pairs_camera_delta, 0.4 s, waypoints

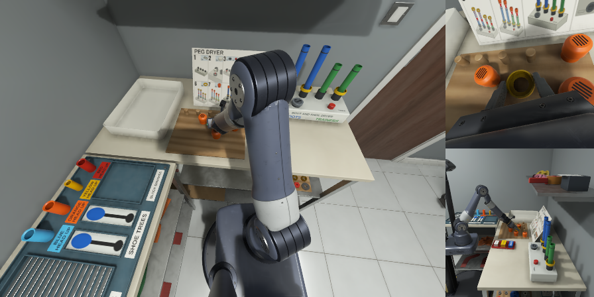R -30 -146 822, -11 -22 97, 99 -13 9, 57. Base. Head 0 56. Camera 643, 0 -56 -83

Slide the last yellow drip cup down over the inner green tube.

position x=+119 y=-51 z=-53 rotation rx=-0.1 ry=+0.5 rz=+0.7 grip=-4 | base forward=+0 left=+0 turn_left=+0.0
